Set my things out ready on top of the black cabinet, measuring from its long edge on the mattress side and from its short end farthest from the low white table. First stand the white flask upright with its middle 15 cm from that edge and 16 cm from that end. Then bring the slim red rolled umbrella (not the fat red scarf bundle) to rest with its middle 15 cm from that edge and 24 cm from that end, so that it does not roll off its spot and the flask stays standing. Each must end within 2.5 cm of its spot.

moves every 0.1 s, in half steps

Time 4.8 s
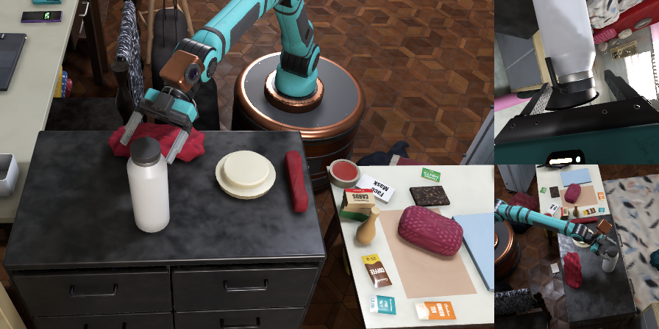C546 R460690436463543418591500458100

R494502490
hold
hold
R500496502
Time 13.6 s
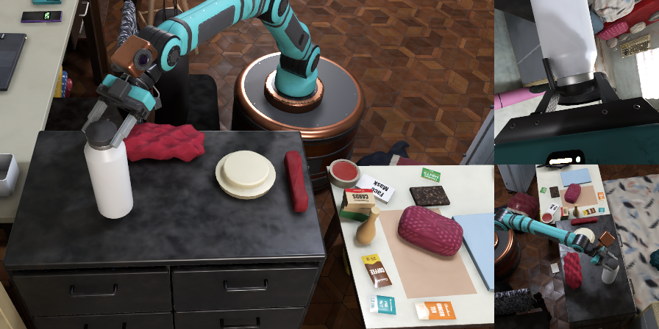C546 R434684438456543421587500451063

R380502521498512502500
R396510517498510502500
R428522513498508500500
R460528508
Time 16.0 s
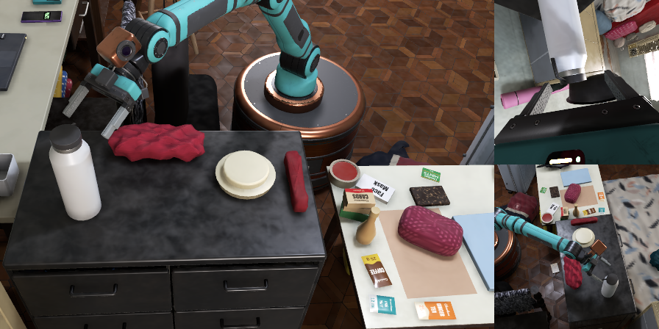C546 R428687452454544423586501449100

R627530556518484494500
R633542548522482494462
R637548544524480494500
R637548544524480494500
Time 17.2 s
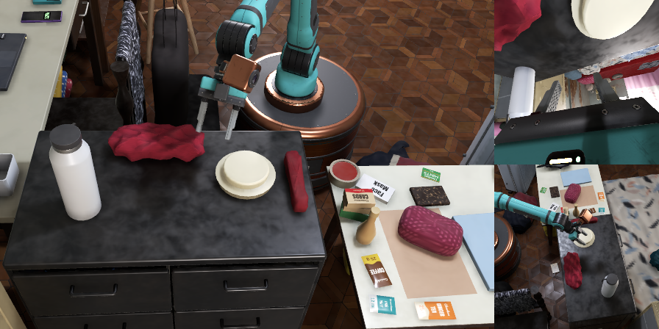C546 R497712474483575436598507481062

R635546544522480492500
R635546546522480494500
R637546546524480494500
R637546546524480494500
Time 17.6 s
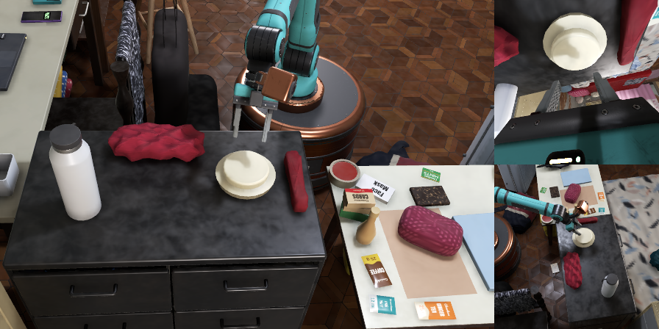C546 R520720481492583444600505493062

R635546544522480492500
R629542542522480494500
R617538541520482494500
R596530533516486494500
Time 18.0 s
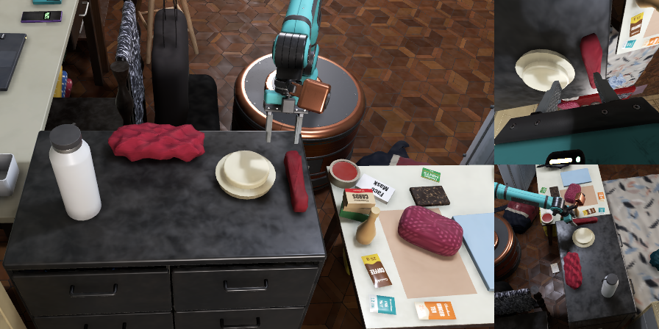C546 R541728488500589455600502505062

R568522525512490496500
R542512515
R520504510504496498500
R508500504
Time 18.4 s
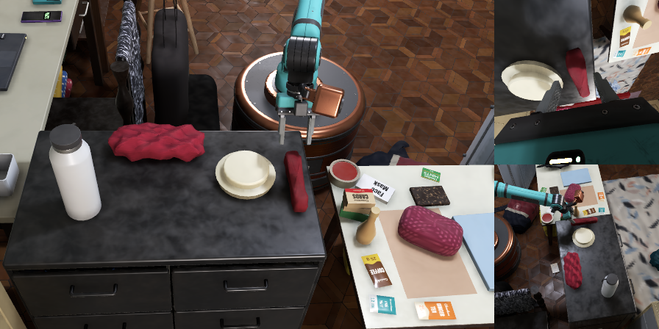C546 R548731490503591458600501508062

hold
hold
hold
R500506498
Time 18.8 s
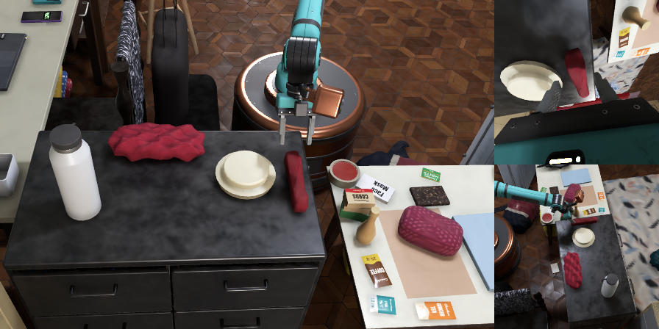C546 R548731490503591459600500509062

R502516492
R502536482
R504552474
R504562470
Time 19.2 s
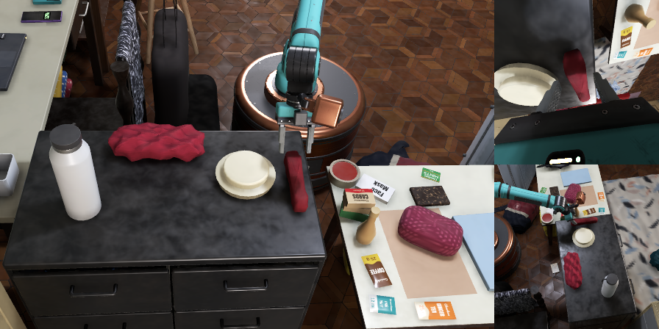C546 R549738487504591459600500509062

R504564474
R502552484
R500538492
R500520498
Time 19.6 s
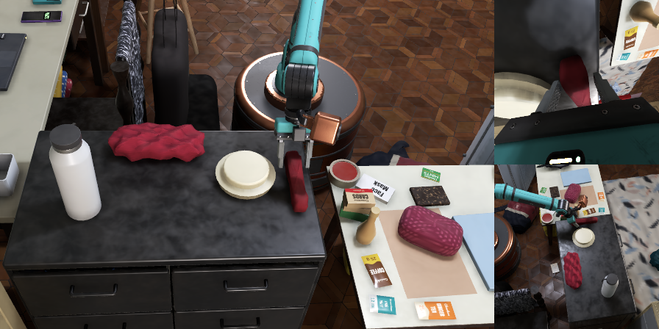C546 R549747483504591459600500508062

hold
hold
hold
R498496502500500500460
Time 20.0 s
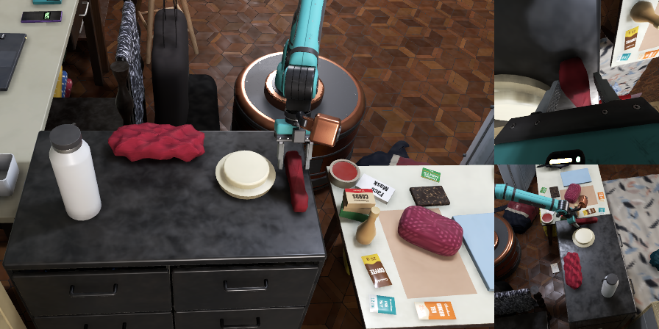C546 R549747483504591459600500509062

R498496502500500500460
R498496502500500500460
R500498504500500500460
R500496504500500500490
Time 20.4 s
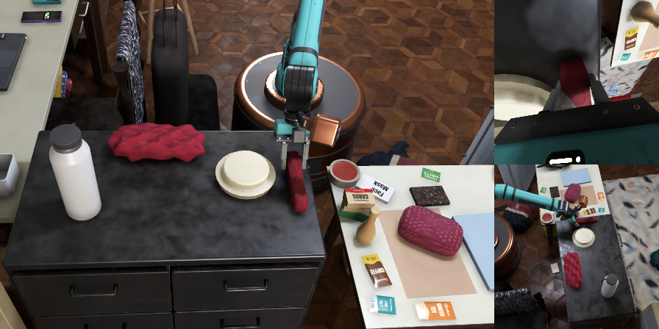C546 R549747483503591459600500509044

R500488502500500500490
R500476502500500500490
R500452502
R500432504
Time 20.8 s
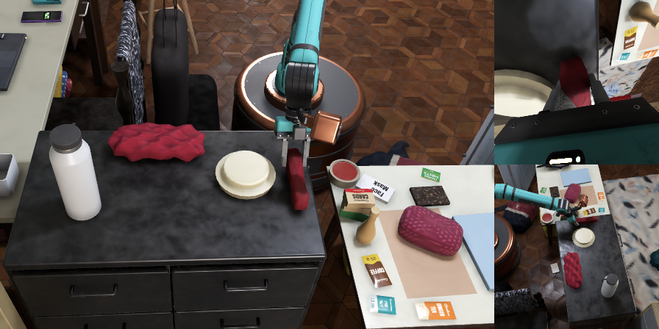C546 R549743483503591459600500509044

R500416502
R500416504
R500430502
R500450502
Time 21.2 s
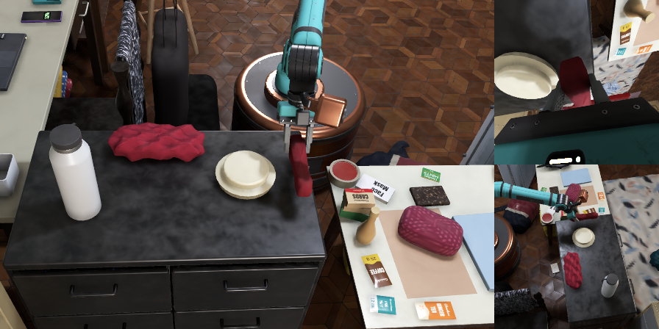C546 R549732483503591459600500509044

R500472502498500500500
hold
hold
hold
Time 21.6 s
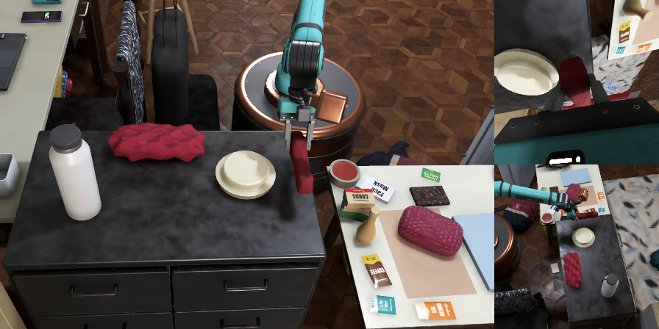C546 R549729483503591459600500509044

R488494500
R474496496498502500500
R448498489
R424500481
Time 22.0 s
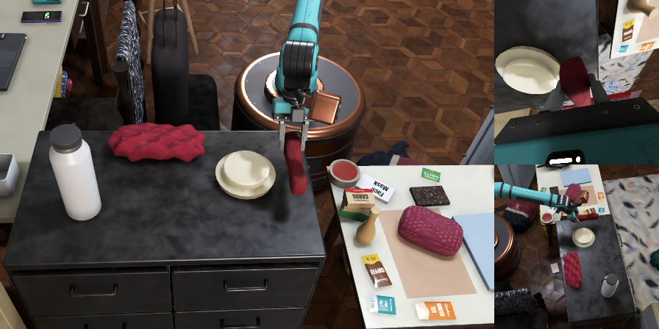C546 R544729482503591458600500508044

R396500475498502500500
R378500471500504500500
R368500468
R364502466498504500500
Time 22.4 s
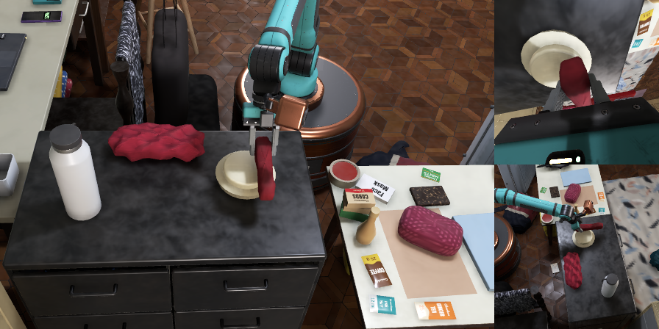C546 R523730477503591459600500506044

R362502466
R362502468498504502500
R362502468
R364502466
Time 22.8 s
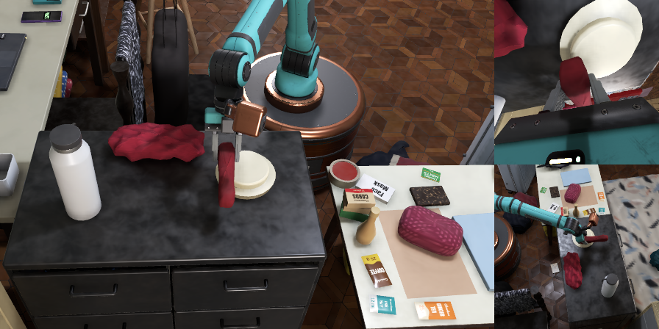C546 R503731471502591459600500505044

R364502466498504500500
R362502466
R362502468498504500500
R364502468
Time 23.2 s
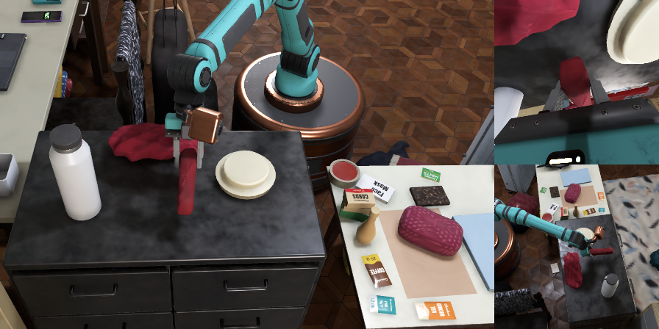C546 R480732465502591458600500503044

R364502468498504502500
R364506468
R374516472
R384528477500502500500
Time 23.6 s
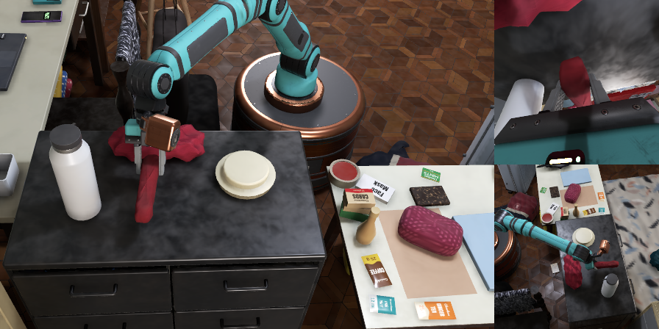C546 R454734458501591458600500501044

R404542485
R422550491
R446550495
R464544498
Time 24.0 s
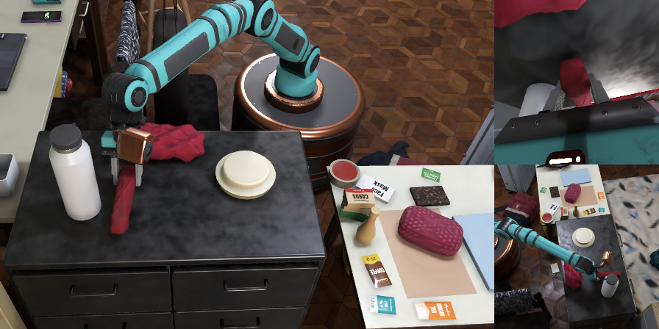C546 R442743456501591459600500501044

R480532502
R490524502
hold
hold
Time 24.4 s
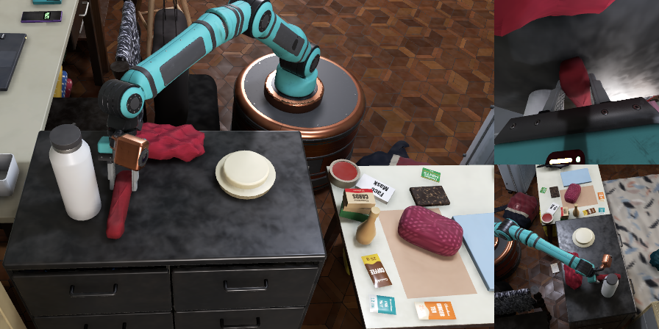C546 R440747456500591459600500501044

hold
hold
hold
hold
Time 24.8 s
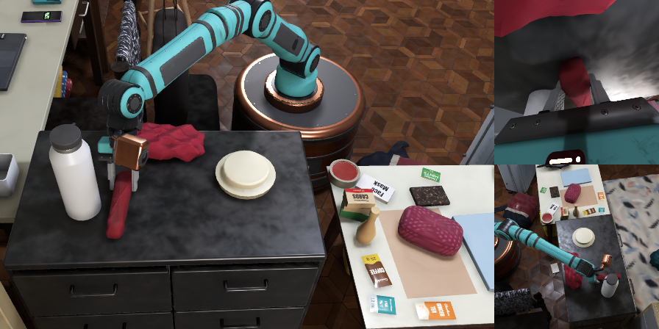C546 R440747456500591458600500501044

R502498502
hold
hold
R502498502500500500520
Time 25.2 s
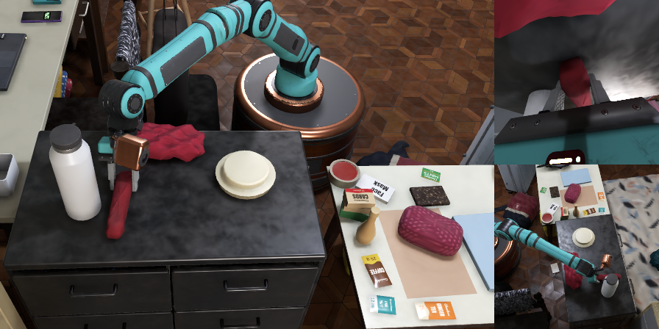C546 R440747456500591458600500500044

hold
hold
hold
R500492504
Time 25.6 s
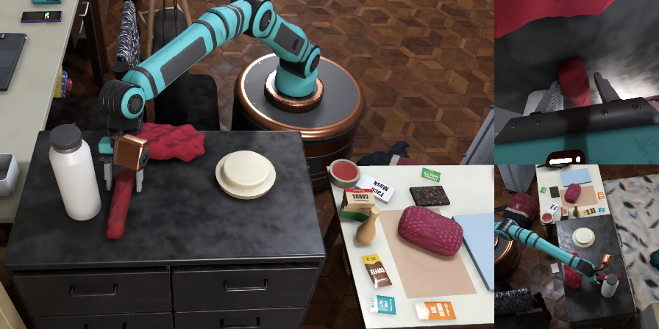C546 R440747456500591458600500500064

R500486508
R500470514
R502452524
R508434536
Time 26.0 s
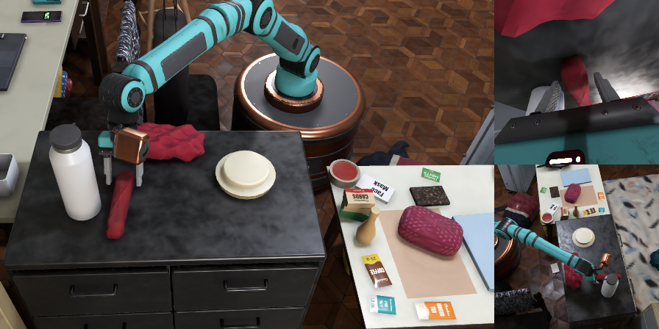C546 R440744458500591458600500500064

R517420552
R527410562500500500540
R537410570500500500540
R539418570500500500539
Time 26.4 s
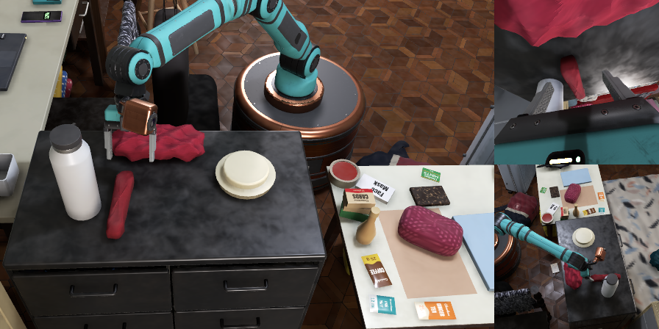C546 R444730467500591458600500500093

R537428562
R529444550
R520462534
R512476522
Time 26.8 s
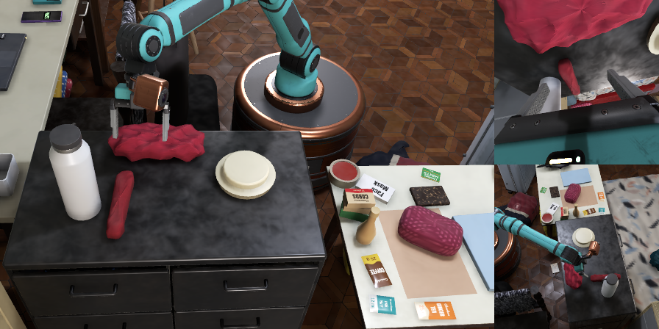C546 R449720476500591458600500500110

hold
hold
hold
hold
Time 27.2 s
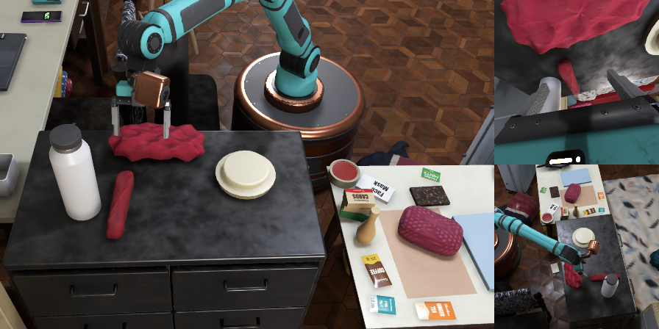C546 R450719477500591458600500500110

hold
hold
hold
hold
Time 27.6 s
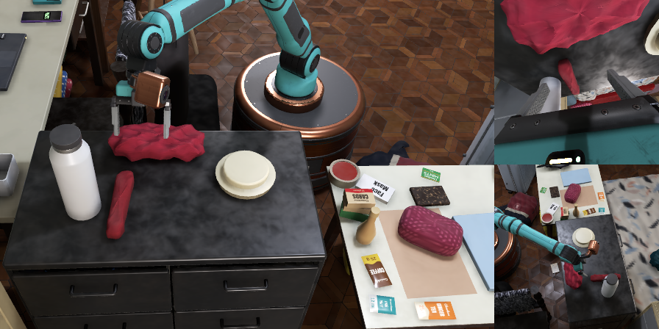C546 R450719477500591458600500500110

hold
hold
hold
hold
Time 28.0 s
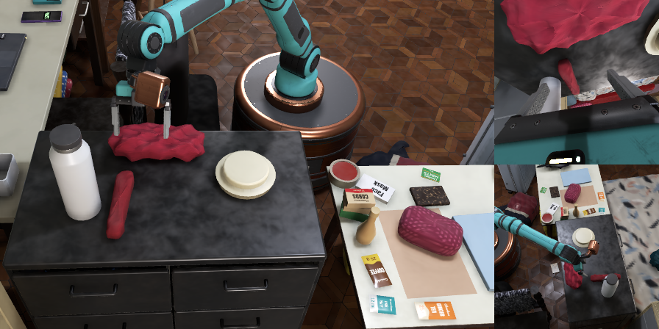C546 R450719477500591458600500500110

hold
hold
hold
hold
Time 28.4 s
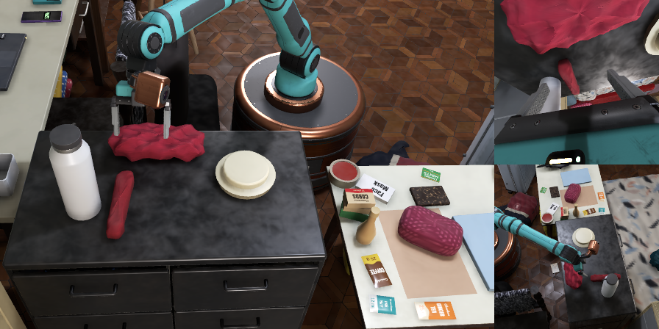C546 R450719477500591458600500500110

done
